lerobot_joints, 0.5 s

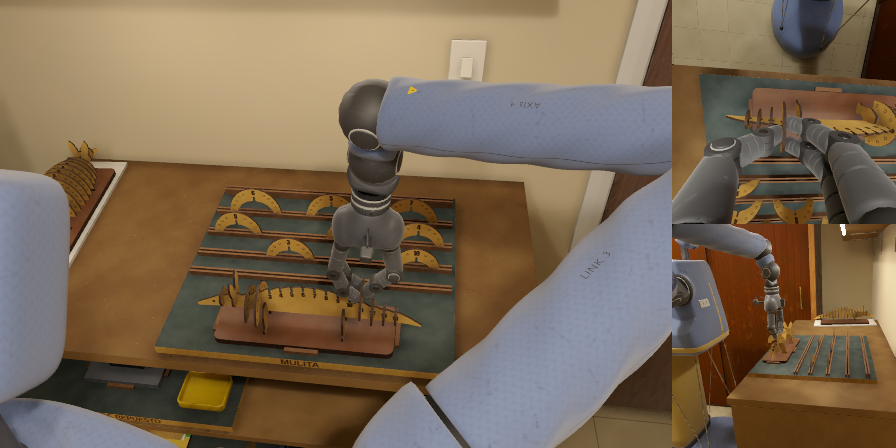R joints 128 47 -116 129 -72 23 80, 587 -214 134, -2 8 -100, 0 100 8, 0, tips 0 -11 176, 15 9 178, -15 9 177. Torso joints 587. Base. Camera -147 -307 905, 75 14 -65, 14 -99 -4
{"j1.pos": 127.8, "j2.pos": 46.9, "j3.pos": -116.3, "j4.pos": 129.0, "j5.pos": -71.8, "j6.pos": 22.7, "j7.pos": 80.3, "grip.pos": 0, "thumb_x.pos": 0.0, "thumb_y.pos": -10.5, "thumb_z.pos": 175.7, "index_x.pos": 15.2, "index_y.pos": 9.2, "index_z.pos": 177.6, "middle_x.pos": -15.2, "middle_y.pos": 9.5, "middle_z.pos": 177.5, "t1.pos": 587.2, "forward.pos": 0.0, "left.pos": 0.0, "turn_left.pos": 0.0}

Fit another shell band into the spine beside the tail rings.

{"j1.pos": 126.9, "j2.pos": 47.1, "j3.pos": -116.2, "j4.pos": 129.1, "j5.pos": -71.1, "j6.pos": 21.8, "j7.pos": 80.4, "grip.pos": 0, "thumb_x.pos": 0.0, "thumb_y.pos": 17.2, "thumb_z.pos": 160.1, "index_x.pos": 15.2, "index_y.pos": -12.8, "index_z.pos": 166.6, "middle_x.pos": -15.2, "middle_y.pos": -12.5, "middle_z.pos": 166.5, "t1.pos": 587.2, "forward.pos": 0.0, "left.pos": 0.2, "turn_left.pos": 0.0}
